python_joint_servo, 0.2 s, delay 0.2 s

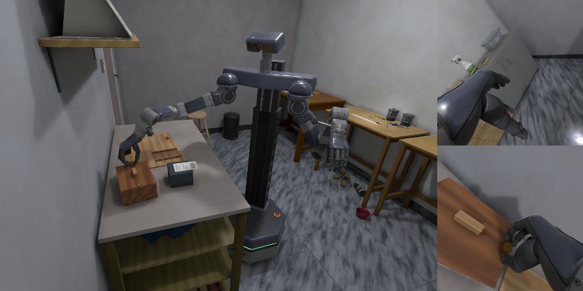R joints 46 73 -66 58 39 -71 42, 658 -434 99, 0 0 -100, 82 -57 0, 24, tips 17 26 124, 25 66 125, 2 64 125, -10 42 62, -21 40 56. L joints 99 37 -42 129 56 -99 -5, 341 419 172, 20 4 -98, -96 -17 -20, 96, tips 15 12 123, 21 -106 124, 4 -106 125, -13 -107 122, -28 -104 102. Torso joints 520. Base. Camera 1359 373 680, -81 -39 -44, -45 89 3
right.servo_j([0.811, 1.276, -1.156, 1.014, 0.677, -1.248, 0.735])
right.gripper.move(0.024)
right.move_thumb(0.017, 0.026, 0.124)
right.move_index(0.025, 0.066, 0.125)
right.move_middle(0.002, 0.064, 0.125)
right.move_ring(-0.010, 0.042, 0.062)
right.move_little(-0.021, 0.040, 0.056)
left.servo_j([1.733, 0.641, -0.737, 2.245, 0.976, -1.732, -0.086])
left.gripper.move(0.096)
left.move_thumb(0.015, 0.012, 0.123)
left.move_index(0.021, -0.106, 0.124)
left.move_middle(0.004, -0.106, 0.125)
left.move_ring(-0.013, -0.107, 0.122)
left.move_little(-0.028, -0.104, 0.102)
torso.move(0.520)
base.move(0.000, 0.000, 0.000)

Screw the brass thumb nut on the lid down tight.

right.gripper.move(0.001)
right.move_thumb(0.013, 0.043, 0.121)
right.move_index(0.026, 0.051, 0.123)
right.move_middle(0.010, 0.058, 0.123)
right.move_little(-0.021, 0.041, 0.056)
